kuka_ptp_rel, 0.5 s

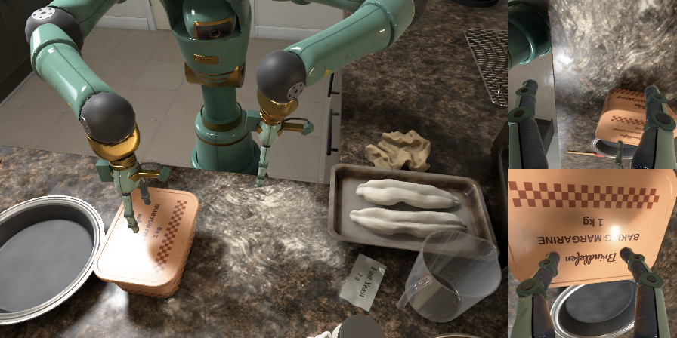R joints 89 9 -89 60 81 -79 45, 517 8 127, 18 7 -98, 98 10 19, 51, tips 0 -33 100, 0 28 101. L joints 104 54 -104 101 105 -80 -129, 397 186 159, -6 -16 -98, 99 10 -7, 83, tips 0 50 97, 0 -49 97. Torso joints 467. Camera 824 256 612, -66 -13 -74, -17 98 -2

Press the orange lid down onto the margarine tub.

R: PTP_REL {A1 3.82, A2 21.61, A3 1.20, A4 32.62, A5 1.98, A6 -4.92, A7 10.65}
R: GRIP(83.2)
R: SET_thumb({thumb_x 0.0, thumb_y -1.9, thumb_z -1.4})
L: PTP_REL {A1 -0.05, A2 0.07, A3 -0.02, A4 -0.02, A5 -0.02, A6 0.04, A7 -0.09}
